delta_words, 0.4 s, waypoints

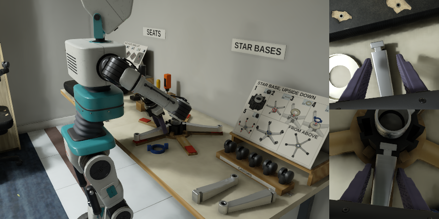R -5 650 1404, 32 93 21, 54 0 -84, 52. L -402 614 1996, -18 93 33, 87 -1 49, 52. Base. Camera 692, 0 35 94, 100 -1 0

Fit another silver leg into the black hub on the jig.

R right 3 up 41 near 8
